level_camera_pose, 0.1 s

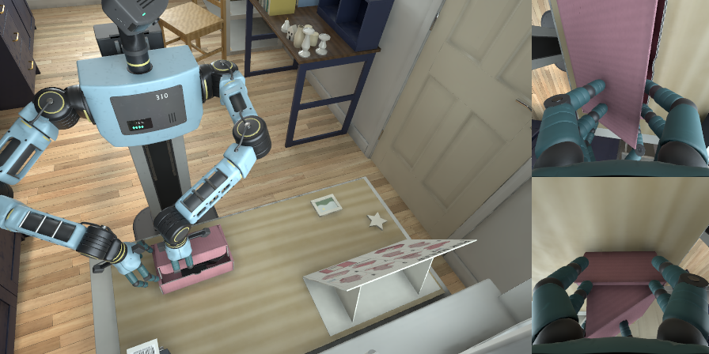R -281 964 421, 35 93 15, -38 0 92, 79, tips 19 -48 131, 19 48 131, -19 49 131, -19 -48 131. L -181 920 440, -5 99 12, 38 13 -91, 43, tips 19 32 131, 19 -27 130, -19 -26 130, -19 32 131. Base. Camera 1051, 6 77 63, 100 -8 0
R430741355535593515462500592079t500500500i500500500m500500500r500500500 L455730360495599512538513409043t500500500i500500500m500500500r500500500 B500500500

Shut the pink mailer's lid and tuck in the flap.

R430744355533593514462499593080m500480501r500499501 L455731359494599514538515409047t500500501i500497501m500498501r500497500
